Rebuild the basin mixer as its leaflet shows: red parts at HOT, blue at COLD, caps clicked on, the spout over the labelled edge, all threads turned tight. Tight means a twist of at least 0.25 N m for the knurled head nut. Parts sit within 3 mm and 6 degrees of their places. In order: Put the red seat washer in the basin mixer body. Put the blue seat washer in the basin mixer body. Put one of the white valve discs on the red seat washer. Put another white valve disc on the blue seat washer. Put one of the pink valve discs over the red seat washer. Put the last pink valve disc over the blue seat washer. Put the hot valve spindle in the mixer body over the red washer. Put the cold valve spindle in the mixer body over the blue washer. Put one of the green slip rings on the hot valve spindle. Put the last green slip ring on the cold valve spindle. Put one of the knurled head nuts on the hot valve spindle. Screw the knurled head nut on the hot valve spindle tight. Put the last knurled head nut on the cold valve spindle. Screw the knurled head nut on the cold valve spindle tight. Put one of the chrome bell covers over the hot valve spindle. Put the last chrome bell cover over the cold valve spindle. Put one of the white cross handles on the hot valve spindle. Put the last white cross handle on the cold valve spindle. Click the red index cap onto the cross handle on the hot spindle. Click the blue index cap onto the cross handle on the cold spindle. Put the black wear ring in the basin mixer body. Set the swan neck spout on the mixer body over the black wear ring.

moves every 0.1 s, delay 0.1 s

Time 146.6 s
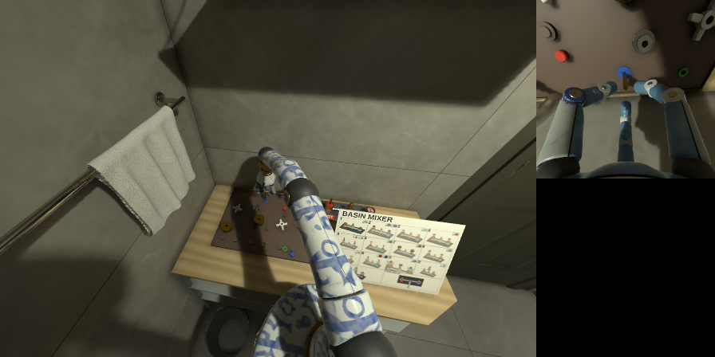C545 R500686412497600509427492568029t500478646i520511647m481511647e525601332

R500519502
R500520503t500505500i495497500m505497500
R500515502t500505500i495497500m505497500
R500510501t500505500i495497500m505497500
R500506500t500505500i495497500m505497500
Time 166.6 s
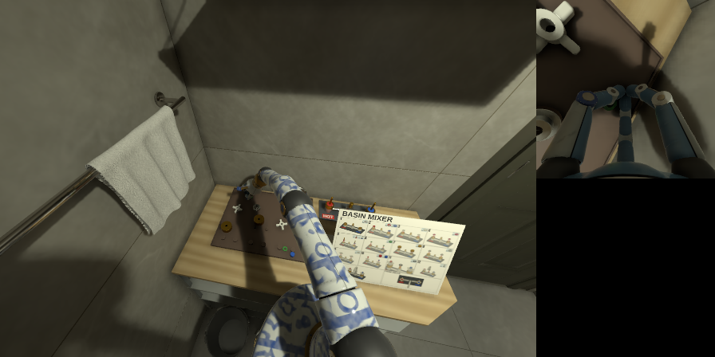C545 R475703422458586530515474595004t500490646i508505646m491505646e523615333

R504500497
R507500496499500499500t500499501
R509500496498499498500
R510500496497499497500
R512500496497499496500
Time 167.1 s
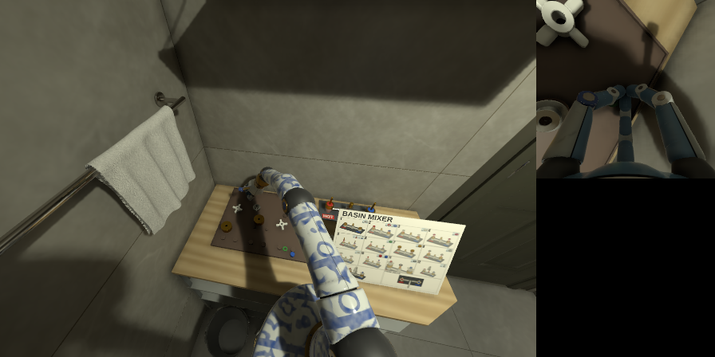C545 R478703420459587528514476596003t500491647i508505646m491505646e524612333

R515500495497499495500
R517500494496500494500
R518500494496500493500
R518500494496499493500t500498501
R518500493495499494500
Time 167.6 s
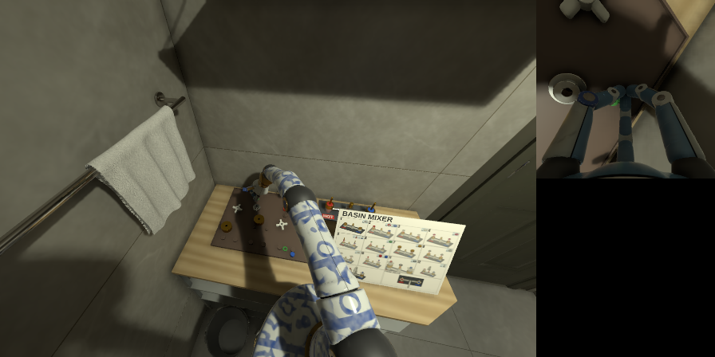C545 R487703417468592522511480597003t500491647i508505646m491505646e525609333

R518500493495499494500
R518501493496499493500
R518501492496499493500t500498501
R518500491496500493500t500497501
R517500491496500493500
